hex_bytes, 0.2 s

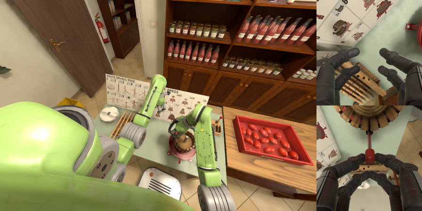R 88 612 263, -37 92 11, -28 0 -96, 11, tips 18 -12 146, 18 16 146, -18 5 146, -18 -5 146. L 3 647 452, 1 100 0, 48 -1 -88, 34, tips 19 25 146, 18 -25 147, -18 -25 146, -18 25 146. Base. Head 22 54. Camera 856, 0 81 59, 100 0 0

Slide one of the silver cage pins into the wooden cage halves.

8167F5837800800800FFF800800800800800800800800800800800800800800800800800800BBB800800800800800800800800800800800800800800800800800
